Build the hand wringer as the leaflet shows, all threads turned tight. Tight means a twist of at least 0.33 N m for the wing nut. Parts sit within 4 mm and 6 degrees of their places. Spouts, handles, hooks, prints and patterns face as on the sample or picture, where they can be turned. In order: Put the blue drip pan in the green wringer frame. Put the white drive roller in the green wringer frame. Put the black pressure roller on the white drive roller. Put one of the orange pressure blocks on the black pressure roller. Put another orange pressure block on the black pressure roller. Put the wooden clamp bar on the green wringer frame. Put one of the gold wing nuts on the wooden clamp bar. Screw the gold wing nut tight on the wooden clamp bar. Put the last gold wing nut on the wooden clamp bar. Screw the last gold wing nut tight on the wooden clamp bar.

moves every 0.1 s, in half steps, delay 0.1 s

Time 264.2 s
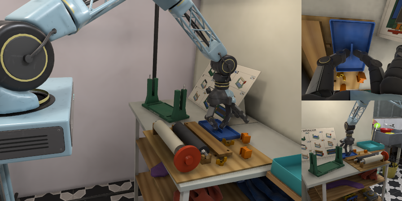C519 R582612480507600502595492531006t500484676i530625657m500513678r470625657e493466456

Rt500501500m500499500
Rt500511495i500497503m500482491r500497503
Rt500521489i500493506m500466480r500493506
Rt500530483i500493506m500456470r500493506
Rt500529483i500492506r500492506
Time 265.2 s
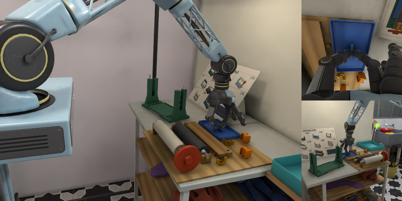C519 R582612480507600502595492531000t500488675i530607670m500510677r470607670e493466456

R500494500i500492505r500492505
R500486500e500488500
R500476500e500476500
R500468500e501468502
R499460498e500460500
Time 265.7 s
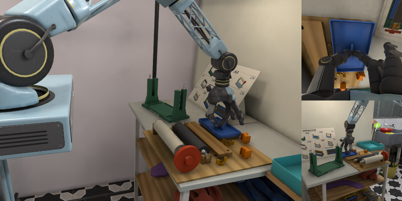C519 R582608480507600502595492531000t500488675i530600675m500510677r470600675e493462456

R500452500e499454498
R500444500e496450497
R500448500e497454499
R499456498e500456500
R499456498e500456500
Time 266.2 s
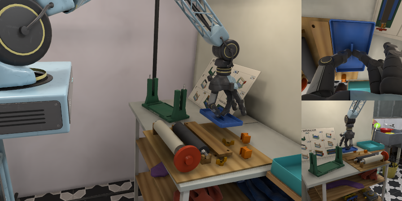C519 R581595480507600502595492531000t500488675i530600675m500510677r470600675e492450456

R502456499e500458500
R500458500e500460500
R500462500e501462502
R500458500e500458500
R500458500e500458500
